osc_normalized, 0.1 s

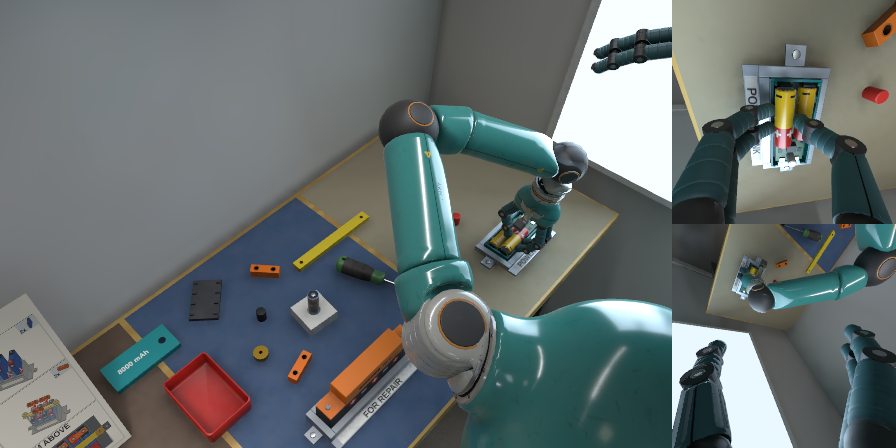R 371 -21 1291, 43 37 -82, 3 91 42, 126, tips 0 -75 146, 12 74 147, -12 74 147. L 465 38 841, 10 12 -99, 64 75 16, 18, tips 0 18 146, 12 -17 147, -12 -17 147. Base. Camera -329 355 1766, 66 4 -75, 7 -100 0

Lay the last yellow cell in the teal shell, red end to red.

[0.000, 0.000, 0.000, 0.000, 0.000, 0.000, -1.00, 0.000, 0.000, 0.000, 0.000, 0.000, 0.000, 0.000, 0.000, 0.000, 0.000, 0.000, 0.000, 0.000, 0.000, 0.000, 0.65, 0.000, 0.010, 0.000, 0.000, -0.007, 0.000, 0.000, -0.007, 0.000, 0.000, 0.000, 0.000]
